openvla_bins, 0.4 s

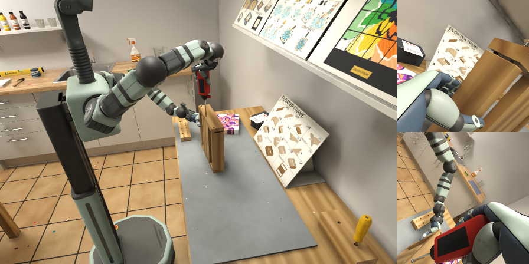R 10 -214 1086, 1 76 65, -39 -59 70, 25, tips -17 18 97, 18 51 103, 5 61 105, -12 60 102. L 38 -42 1329, 23 57 -79, -97 18 -16, 52, tips 12 -7 105, 16 -71 105, 3 -71 105, -11 -72 102. Base. Camera 816, -7 -85 -53

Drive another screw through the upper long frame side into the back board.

128 129 129 128 128 128 32 128 128 128 128 128 128 128 128 128 128 128 128 128 128 128 128 128 128 117 128 128 128 128 128 128 128 128 128 128 128 128 128 128 128
